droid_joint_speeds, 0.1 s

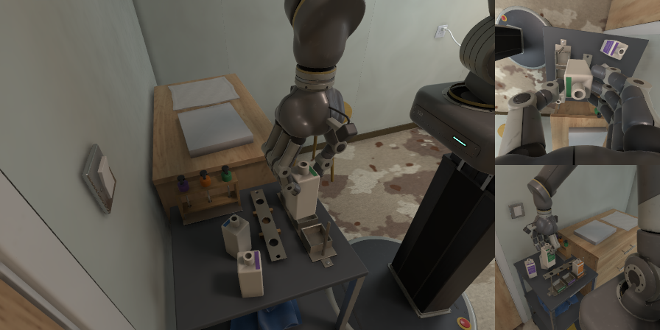R joints 16 16 33 121 -26 52 0, 498 104 1122, 4 1 -100, 98 19 4, 44, tips 0 -33 175, 30 32 177, 0 34 178, -30 32 177. Torso joints 893. Base. Camera 636 487 1461, -6 -78 -62, -99 13 -7

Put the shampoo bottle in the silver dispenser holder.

[0.00, 0.11, -0.14, 0.57, 0.09, -0.79, 0.39, 0.81, 0.000, 0.000, 0.000, 0.000, 0.000, 0.000, 0.000, 0.000, 0.000, 0.000, 0.000, 0.000, 0.000, 0.000, 0.000, 0.00]
